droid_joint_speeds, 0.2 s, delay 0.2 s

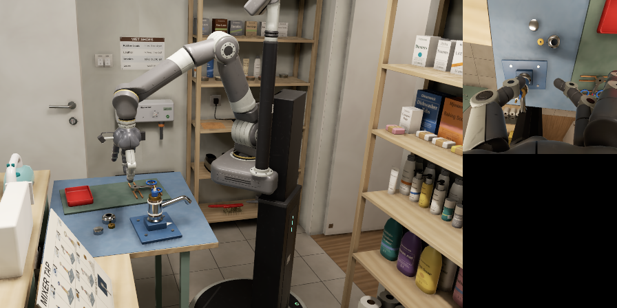R joints -72 20 -22 103 -10 68 71, 369 418 218, 1 0 -100, 73 -68 0, 55, tips 0 -41 176, 30 125 157, 0 38 178, -30 123 158. Torso joints 773. Base. Camera -563 1661 834, 37 -87 -33, -91 -40 5

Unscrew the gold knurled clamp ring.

[-0.47, -0.19, -0.21, 0.29, -0.01, -0.08, 1.87, 0.63, 0.000, 0.000, 0.000, 0.000, 0.000, 0.000, 0.000, 0.000, 0.000, 0.000, 0.000, 0.000, 0.000, 0.000, 0.000, 0.00]
